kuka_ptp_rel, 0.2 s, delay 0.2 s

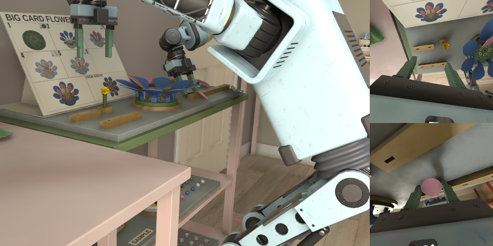R joints 128 37 -109 97 122 -87 67, 432 -173 836, -51 10 -86, -23 -97 2, 51. L joints 153 55 -108 107 -71 92 28, 484 292 991, -1 0 -100, -36 -93 0, 71. Torso joints 342. Base. Camera -219 1121 1085, 44 -86 -25, -88 -47 5

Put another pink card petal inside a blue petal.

R: PTP_REL {A1 1.30, A2 0.10, A3 0.02, A4 0.21, A5 1.09, A6 -0.68, A7 0.21}
R: GRIP(48.0)
L: PTP_REL {A1 -0.23, A2 0.02, A3 -0.12, A4 0.05, A5 -0.13, A6 -0.20, A7 -0.01}
SET_torso({t1 1.7})
